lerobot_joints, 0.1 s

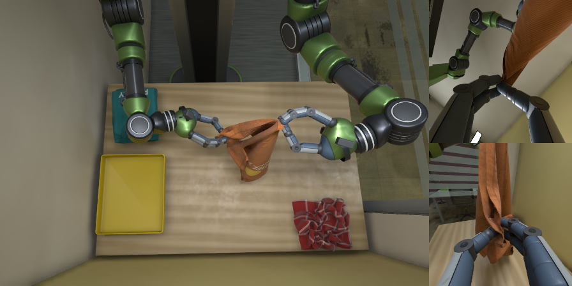R joints -8 0 86 77 -100 -6, 470 58 322, 37 91 -17, 93 -35 14, 0, tips 0 -7 146, 12 4 148, -12 5 148. L joints 24 16 99 80 -100 -136, 498 180 547, -31 -95 3, 86 -29 -41, 0, tips 0 3 141, 12 -7 145, -12 -5 144. Torso joints 841. Base. Camera 662 23 1093, -22 2 -97, 2 100 1
{"right_j1.pos": -7.6, "right_j2.pos": -0.3, "right_j3.pos": 86.4, "right_j4.pos": 76.5, "right_j5.pos": -99.9, "right_j6.pos": -6.4, "right_grip.pos": 0, "right_thumb_x.pos": 0.0, "right_thumb_y.pos": -6.9, "right_thumb_z.pos": 146.0, "right_index_x.pos": 11.5, "right_index_y.pos": 3.7, "right_index_z.pos": 147.5, "right_middle_x.pos": -11.5, "right_middle_y.pos": 4.9, "right_middle_z.pos": 147.6, "left_j1.pos": 24.4, "left_j2.pos": 16.1, "left_j3.pos": 99.4, "left_j4.pos": 79.6, "left_j5.pos": -100.4, "left_j6.pos": -136.1, "left_grip.pos": 0, "left_thumb_x.pos": 0.0, "left_thumb_y.pos": 3.3, "left_thumb_z.pos": 140.8, "left_index_x.pos": 11.5, "left_index_y.pos": -7.0, "left_index_z.pos": 144.9, "left_middle_x.pos": -11.5, "left_middle_y.pos": -5.0, "left_middle_z.pos": 144.0, "t1.pos": 841.4, "forward.pos": 0.0, "left.pos": 0.0, "turn_left.pos": 0.0}

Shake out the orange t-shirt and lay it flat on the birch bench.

{"right_j1.pos": -6.5, "right_j2.pos": -2.1, "right_j3.pos": 89.9, "right_j4.pos": 75.3, "right_j5.pos": -98.9, "right_j6.pos": -6.2, "right_grip.pos": 0, "right_thumb_x.pos": 0.0, "right_thumb_y.pos": 17.9, "right_thumb_z.pos": 131.2, "right_index_x.pos": 11.5, "right_index_y.pos": -17.2, "right_index_z.pos": 136.4, "right_middle_x.pos": -11.5, "right_middle_y.pos": -16.3, "right_middle_z.pos": 136.4, "left_j1.pos": 25.0, "left_j2.pos": 14.3, "left_j3.pos": 102.9, "left_j4.pos": 76.8, "left_j5.pos": -98.8, "left_j6.pos": -133.2, "left_grip.pos": 0, "left_thumb_x.pos": 0.0, "left_thumb_y.pos": -8.6, "left_thumb_z.pos": 134.8, "left_index_x.pos": 11.5, "left_index_y.pos": 6.6, "left_index_z.pos": 138.0, "left_middle_x.pos": -11.5, "left_middle_y.pos": 5.0, "left_middle_z.pos": 138.7, "t1.pos": 841.5, "forward.pos": 0.1, "left.pos": 0.1, "turn_left.pos": 0.0}
